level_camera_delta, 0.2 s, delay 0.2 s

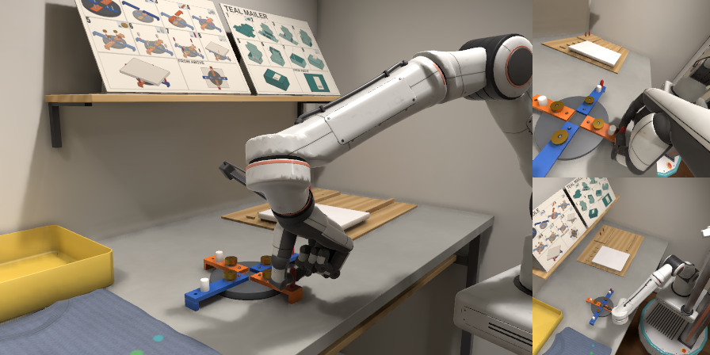R 48 328 740, -18 97 18, 70 0 71, 0, tips 25 52 154, 27 79 156, 9 64 89, -15 61 80, -31 59 73. Base. Camera 358, 0 18 98, 100 0 0

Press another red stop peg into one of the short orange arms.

R500512500500500499500t504524487i504477485m500500500r500500500l501499500 B500500500
